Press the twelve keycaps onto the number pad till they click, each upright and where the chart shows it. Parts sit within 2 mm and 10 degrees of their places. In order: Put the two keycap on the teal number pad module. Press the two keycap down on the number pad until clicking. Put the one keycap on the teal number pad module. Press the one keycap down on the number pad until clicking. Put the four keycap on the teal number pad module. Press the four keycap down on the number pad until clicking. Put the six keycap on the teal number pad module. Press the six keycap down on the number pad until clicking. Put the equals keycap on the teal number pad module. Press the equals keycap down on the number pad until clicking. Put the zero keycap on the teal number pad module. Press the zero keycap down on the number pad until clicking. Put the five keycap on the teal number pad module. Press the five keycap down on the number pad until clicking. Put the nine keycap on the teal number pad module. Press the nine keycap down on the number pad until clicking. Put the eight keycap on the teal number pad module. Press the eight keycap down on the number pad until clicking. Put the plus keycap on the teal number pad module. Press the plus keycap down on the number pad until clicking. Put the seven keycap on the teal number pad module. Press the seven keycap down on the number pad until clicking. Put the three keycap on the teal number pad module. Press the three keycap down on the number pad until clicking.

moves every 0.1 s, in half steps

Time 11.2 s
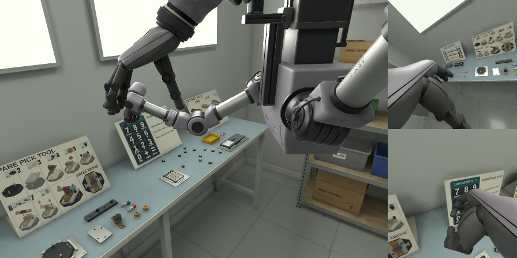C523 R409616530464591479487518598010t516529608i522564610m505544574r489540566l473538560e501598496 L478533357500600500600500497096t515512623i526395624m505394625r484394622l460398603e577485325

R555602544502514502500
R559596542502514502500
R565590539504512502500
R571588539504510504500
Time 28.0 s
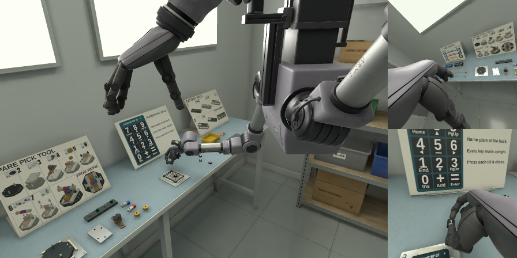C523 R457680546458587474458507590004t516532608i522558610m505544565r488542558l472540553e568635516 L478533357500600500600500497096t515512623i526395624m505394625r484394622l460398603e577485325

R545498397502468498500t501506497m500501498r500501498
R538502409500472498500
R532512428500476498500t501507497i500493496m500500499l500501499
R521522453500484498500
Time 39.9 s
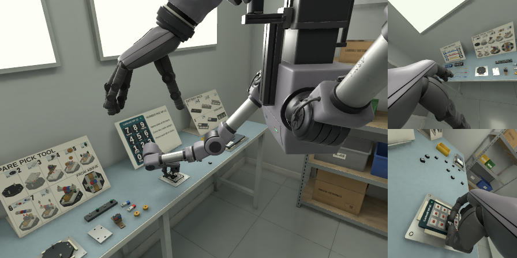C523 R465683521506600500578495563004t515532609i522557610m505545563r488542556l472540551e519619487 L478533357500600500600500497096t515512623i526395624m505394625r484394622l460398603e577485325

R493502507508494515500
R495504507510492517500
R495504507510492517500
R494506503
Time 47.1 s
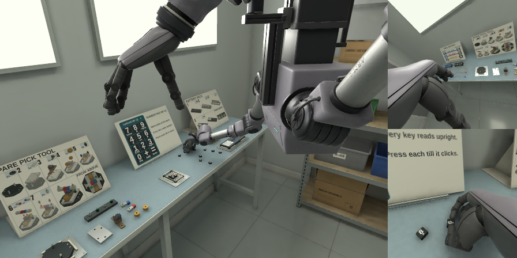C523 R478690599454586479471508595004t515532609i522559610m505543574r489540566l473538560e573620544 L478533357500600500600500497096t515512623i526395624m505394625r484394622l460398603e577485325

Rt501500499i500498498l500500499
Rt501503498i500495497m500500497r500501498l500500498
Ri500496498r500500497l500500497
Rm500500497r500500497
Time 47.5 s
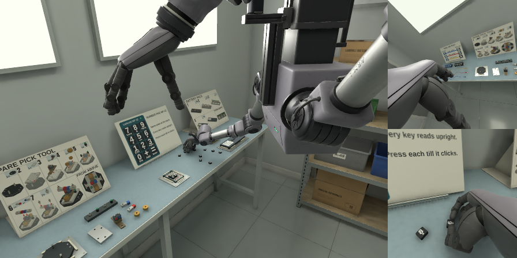C523 R478690599454586479471508595004t516532608i522558609m505543571r489540563l473538557e573620544 L478533357500600500600500497096t515512623i526395624m505394625r484394622l460398603e577485325

R502502498t500505498i499495498m500500497r500500497l500500498
R502492498t500506498i499494498m500500497r500500497l500500498
R500478496500502500500t500507497i499493497m500500497r500500497l500500498
R498468484500508500500t501505498i500495498m500500497r500501497l500500498
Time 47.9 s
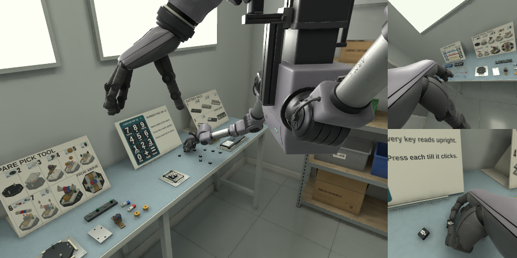C523 R478687599454586480472508596004t515532608i522558610m505543568r489540560l473538555e575619545 L478533357500600500600500497096t515512623i526395624m505394625r484394622l460398603e577485325

R496464464500516500500t501503498i500497498m500500497l500501498
R494470430500530498500i500496498m500501498r500501499
R489476403500544498500t501504499
R487482379500556498500t500505499i499495498m500501499r500501499l500501499
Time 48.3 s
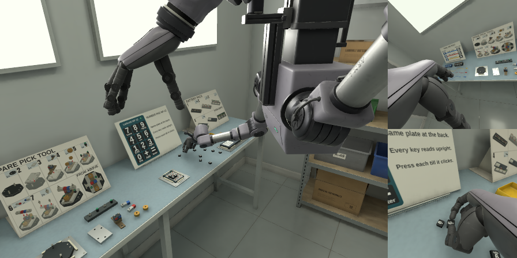C523 R477681583451587492497508600004t516532608i522558610m505544565r488541558l473539553e579623540 L478533357500600500600500497096t515512623i526395624m505394625r484394622l460398603e577485325

R486484369502562498500t500506498i499494497
R483486361500564498500m500500498r500501498l500501498
R481492359500564496500t501507497i499493496
R481498359500564496500m500500499l500501499
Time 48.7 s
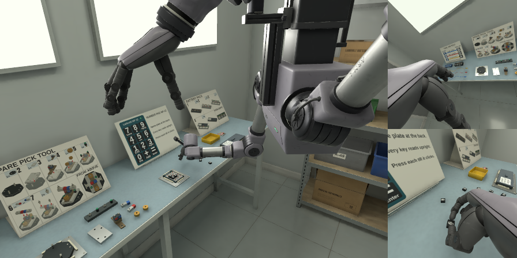C523 R474679556454588515543507590003t515532608i522558610m505544563r488543556l472540551e567636511 L478533357500600500600500497096t515512623i526395624m505394625r484394622l460398603e577485325

R481502359498564496500i499492496
R482506375498556496500
R485510395500548496500
R490522427500534496500
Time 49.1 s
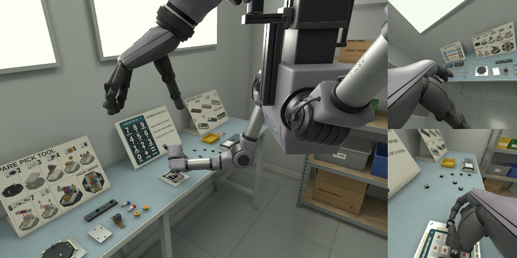C523 R471680532464588531574506567004t515532608i522557610m505545563r488543556l472540551e550636487 L478533357500600500600500497096t515512623i526395624m505394625r484394622l460398603e577485325

R493528452498522498500
R498520478t501505498i499494496
Rt501504499i500496497m500500501r500500501
Rm500500502r500499502l500499501
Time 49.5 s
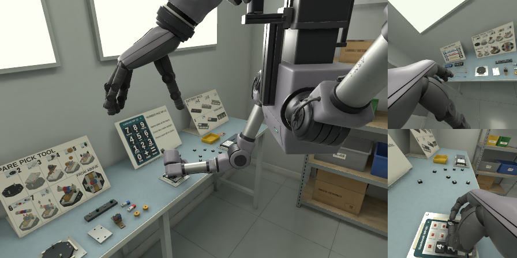C523 R471684528467589532578507562004t515532609i522557610m505545564r488543556l472540551e546634483 L478533357500600500600500497096t515512623i526395624m505394625r484394622l460398603e577485325

Ri500496498l500499502
R498500500500500498500m500500502r500499502
R492500505493496491500
R485500512486492483500
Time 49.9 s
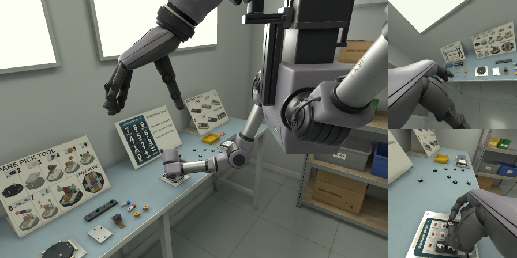C523 R470684529470591528577505564004t515532609i522557610m505544566r488541559l472539553e544634483 L478533357500600500600500497096t515512623i526395624m505394625r484394622l460398603e577485325

R483498514486492481500
R487500511488494481500
R492504505493496489500
R496504504
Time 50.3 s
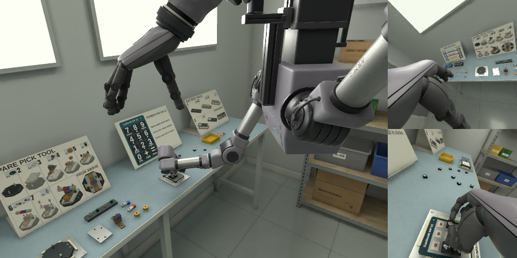C523 R468684531479595521575502566004t515532609i522557610m505544566r488541559l472539553e538631487 L478533357500600500600500497096t515512623i526395624m505394625r484394622l460398603e577485325

R500508500
R500506500
R500506500
R502508500
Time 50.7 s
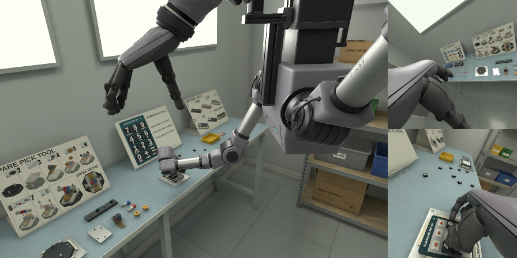C523 R468686531478595521575502566004t515532609i522557610m505544566r488541559l472539553e538631487 L478533357500600500600500497096t515512623i526395624m505394625r484394622l460398603e577485325

hold
hold
Rt501504499i500497498
Rt500501499i500499499
Rt500499500i500501500
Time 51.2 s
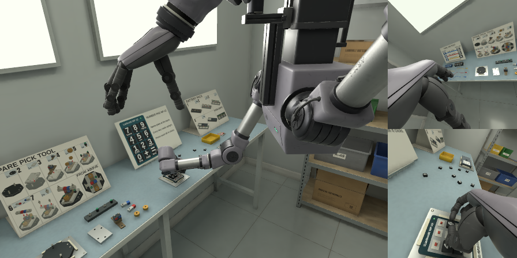C523 R468686531478595521575502566004t515532609i522558610m505544566r488541559l472539553e538631487 L478533357500600500600500497096t515512623i526395624m505394625r484394622l460398603e577485325

hold
R500502500t500498500i500501500
Ri500502500
Rt500497500i500503500
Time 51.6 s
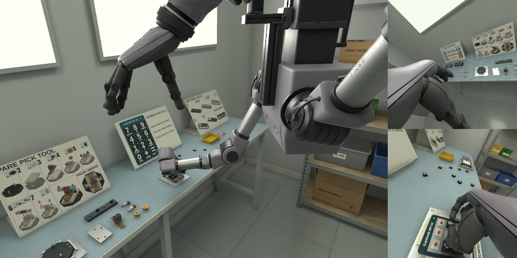C523 R468686531479595521575502566006t515530608i522559610m505544566r488541559l472539553e538631487 L478533357500600500600500497096t515512623i526395624m505394625r484394622l460398603e577485325

Rt500498500m500500501r500500501l500500501
R500498500t501500500i500502500m500499504r500499504l500499503
R500490500t500499500i500504500m500499505r500499505l500499504
R502484502502500500500m500500505r500499505l500499504
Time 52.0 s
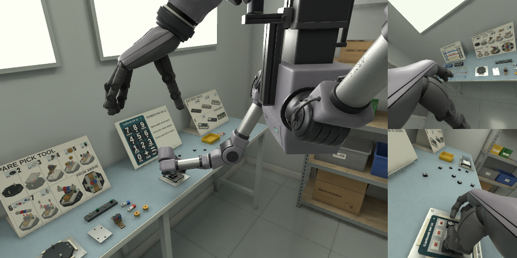C523 R468685531478595521575502566009t515529608i522562610m505544570r489540562l473539556e538631487 L478533357500600500600500497096t515512623i526395624m505394625r484394622l460398603e577485325

R505488510510502503500t500499500m500500504l500499503
R510496517517504508500m500500503r500500502
R510502517517504508500
R507506513515502504500l500500501
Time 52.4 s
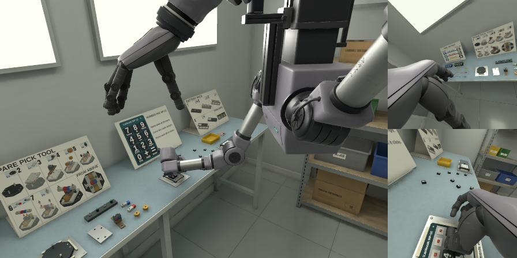C523 R470684534475592530576499565011t515528608i522565610m505544574r489540566l473538559e540632487 L479533357500600500600500497096t515512623i526395624m505394625r484394622l460398603e577485325

R503510508508502503500
R502514502
R500518500
R502522500t500500501
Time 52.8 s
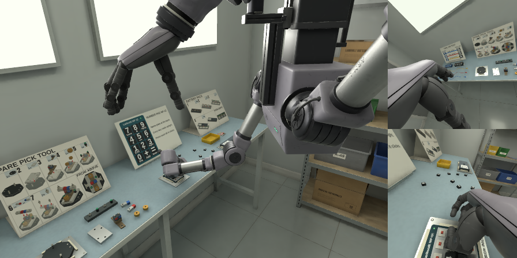C523 R469685535474590534577498564010t516529607i522565610m505544574r489540566l473538560e541632487 L478533357500600500600500497096t515512623i526395624m505394625r484394622l460398603e577485325

R504520500500500498500
hold
Rt499498505
R506516503
R506514503
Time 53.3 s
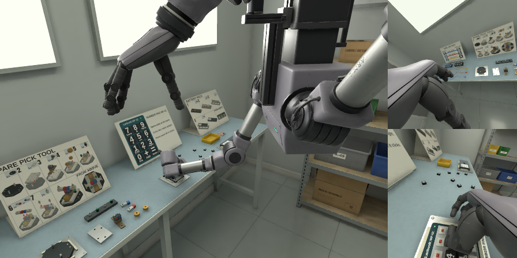C523 R469686534473590533577499564009t517530606i522565610m505544574r489540566l473538560e541632486 L478533357500600500600500497096t515512623i526395624m505394625r484394622l460398603e577485325

R506506503t498497505
R506498503t498496506
R504490504t498496505
R504484504
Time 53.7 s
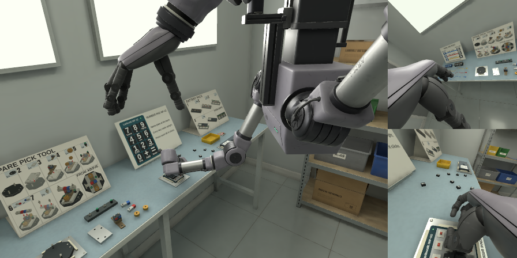C523 R470684535474591534577498564012t515527611i522565610m505544574r489540566l473538560e541633487 L478533357500600500600500497096t515512623i526395624m505394625r484394622l460398603e577485325

R513476509500502500500t499498501
R530474517500506500500t500501498
R558480532498512502500t501502497
R581490544498516502500
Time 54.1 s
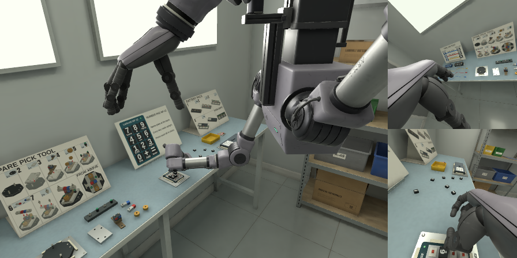C523 R479679539475591534580500560011t515528609i522565610m505544574r489540566l473538560e547635489 L478533357500600500600500497096t515512623i526395624m505394625r484394622l460398603e577485325

R601498555498520504500
R609504559498522504500
R615510560498522504500
R611514560498522504500
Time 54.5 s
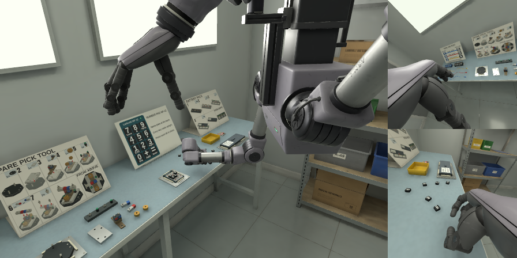C523 R502681552477590537588503547011t515528609i522565610m505544574r489540566l473538560e566638501 L478533357500600500600500497096t515512623i526395624m505394625r484394622l460398603e577485325

R598518554498520504500
R581520545498516502500
R560526530498512502500
R536530518500508502500
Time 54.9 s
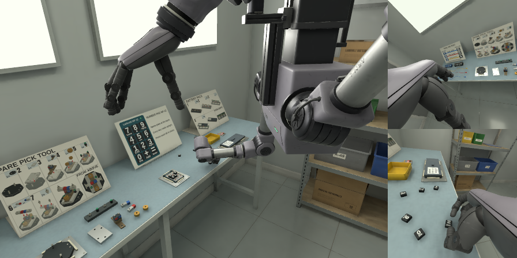C523 R518685560479590538593506537011t515528609i522565610m505544574r489540566l473538560e581636512 L478533357500600500600500497096t515512623i526395624m505394625r484394622l460398603e577485325

R515528510
R501524508
R496518504
R496512502
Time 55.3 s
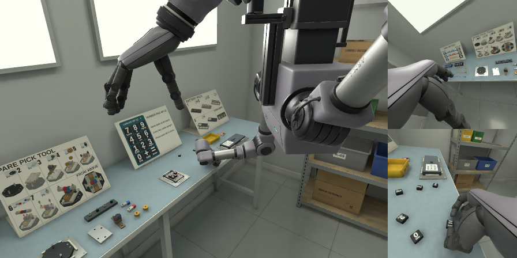C523 R519690561479590539593506536011t515528609i522565610m505544574r489540566l473538560e582636513 L478533357500600500600500497096t515512623i526395624m505394625r484394622l460398603e577485325

hold
hold
R500500500
R500502500
Rt500501500i500498500
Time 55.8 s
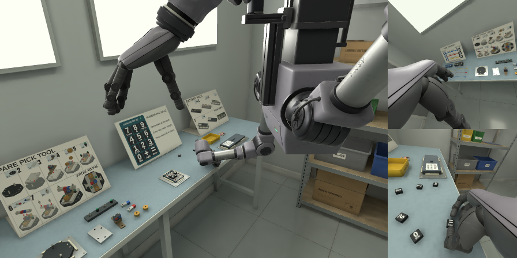C523 R519691562479590539593506536011t515528609i522565610m505544574r489540566l473538560e582636513 L478533357500600500600500497096t515512623i526395624m505394625r484394622l460398603e577485325

Rt500504500i500495500
Ri500495500
Rt500504500i500494500
hold
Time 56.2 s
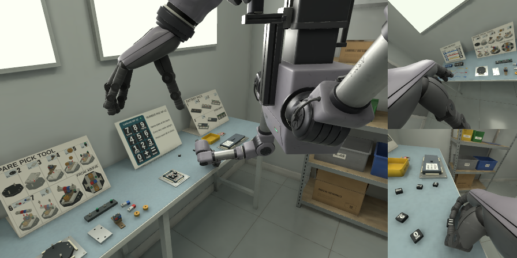C523 R519691562479590539593506536005t515532609i522559610m505544574r489540566l473538560e581636513 L478533357500600500600500497096t515512623i526395624m505394625r484394622l460398603e577485325

Rt500499499i500498499
Rt501502497i500497497m500500499r500500499l500500499
Rt501505497i500495496m500500497r500500497l500500497
hold
Rt501507498i500494498m500500497r500500497l500500497
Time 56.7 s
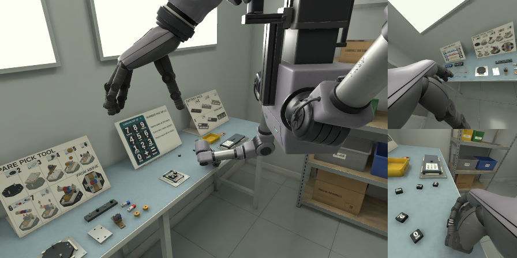C523 R519691562479590539593506536004t516531608i522558609m505544572r489540563l473538557e581636513 L478533357500600500600500497096t515512623i526395624m505394625r484394622l460398603e577485325

R500498500m500500497r500500497l500500498
R500488500m500500497l500500498
R498476500500498500500i500493497m500500497r500500497l500500498
R493472495500490500500
